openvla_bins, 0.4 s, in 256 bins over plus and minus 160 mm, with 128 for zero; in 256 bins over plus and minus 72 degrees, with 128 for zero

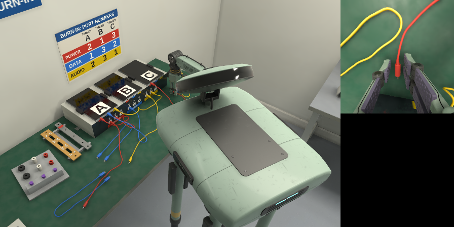R 28 -146 1802, -1 74 68, -42 61 -67, 26. Base. Camera 1125, 1 -74 -67

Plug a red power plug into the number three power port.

128 129 129 128 128 128 0 128 128 128
